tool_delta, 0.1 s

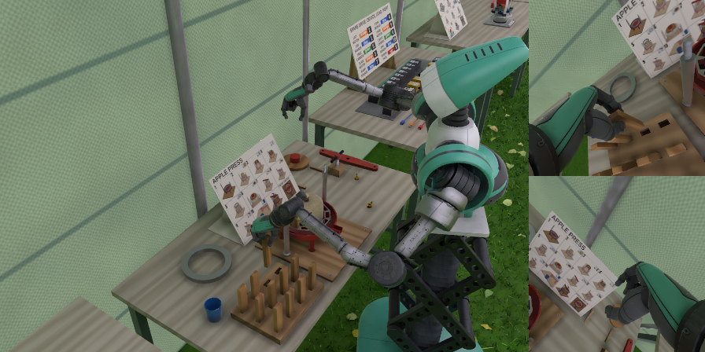R 78 915 1726, 0 100 0, -93 0 36, 27, tips 16 18 124, 15 77 125, 6 43 74, -10 40 66, -21 39 59. L -39 1109 1216, -1 100 0, 85 1 -53, 9, tips 15 -35 124, 23 -59 125, 7 -59 125, -10 -41 57, -21 -41 53. Base. Camera 1309, -2 57 82, 100 4 0

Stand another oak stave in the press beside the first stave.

R500500500500500500499t500500500i500500500m500500500r500500500l500500500 L528493448499500486491t502485495i499508497m499508496r499499498l500499498 B500500500
